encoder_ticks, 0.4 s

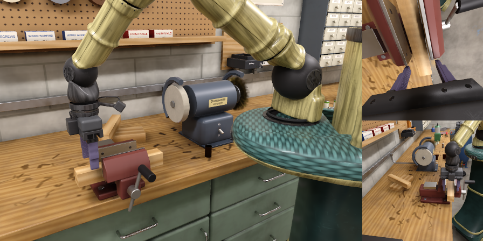R joints -38 50 -31 99 36 42 124, 552 155 1033, 0 0 -100, -70 71 0, 64. Torso joints 830. Camera 179 754 1366, 21 -92 -33, -98 -22 0
1619,2612,1698,3171,2456,2526,3455,64,830

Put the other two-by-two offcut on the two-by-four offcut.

1640,2660,1733,3173,2488,2471,3430,64,830
